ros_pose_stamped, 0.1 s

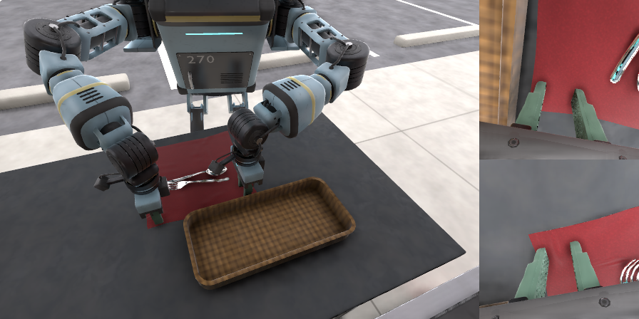R 617 -169 13, 1 0 -100, -97 -25 -1, 28. L 556 61 13, 2 0 -100, -97 -24 -2, 33. Base. Camera 960 -2 552, -69 8 -72, 9 100 2
right_pose: {position: {x: 0.6166, y: -0.1690, z: 0.0132}, orientation: {x: -0.790, y: 0.613, z: -0.003, w: 0.001}}
right_gripper: {position: 0.0282}
left_pose: {position: {x: 0.5560, y: 0.0607, z: 0.0134}, orientation: {x: -0.788, y: 0.616, z: -0.006, w: 0.006}}
left_gripper: {position: 0.0328}
base: {forward: 0.0000, left: 0.0000, turn_left: 0.000}

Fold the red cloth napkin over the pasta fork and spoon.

right_pose: {position: {x: 0.6167, y: -0.1690, z: 0.0112}, orientation: {x: -0.793, y: 0.609, z: 0.000, w: -0.002}}
right_gripper: {position: 0.0182}
left_pose: {position: {x: 0.5564, y: 0.0609, z: 0.0105}, orientation: {x: -0.791, y: 0.612, z: -0.004, w: 0.003}}
left_gripper: {position: 0.0220}
base: {forward: -0.0001, left: -0.0001, turn_left: 0.000}
